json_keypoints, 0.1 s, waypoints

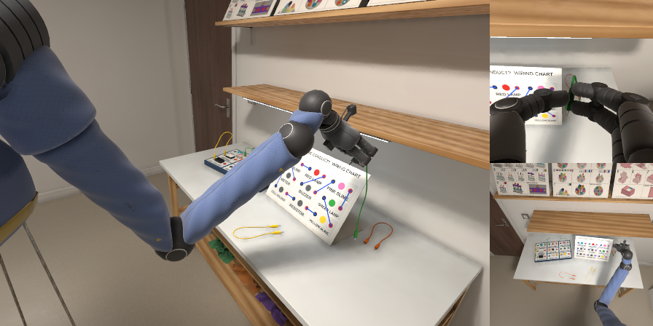R 356 -970 380, 31 -69 -65, -91 -41 0, 2, tips 0 -14 159, 15 10 160, -15 10 160. Base. Camera -338 -566 691, 90 -8 -42, -8 -100 1
{"arm": {"points": [318.3, -887.0, 457.9, 365.8, -965.3, 379.6, 346.0, -974.3, 379.6], "thumb": [0.0, -14.3, 158.7], "index": [15.2, 9.8, 159.9], "middle": [-15.2, 10.2, 160.3]}, "base": [0.0, 0.0, 0.000]}

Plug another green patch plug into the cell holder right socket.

{"arm": {"points": [374.1, -862.5, 456.9, 422.5, -939.2, 377.7, 404.6, -948.0, 377.8], "thumb": [0.0, -9.3, 155.6], "index": [15.2, 6.2, 157.8], "middle": [-15.2, 5.5, 158.1]}, "base": [0.6, 0.4, 0.000]}
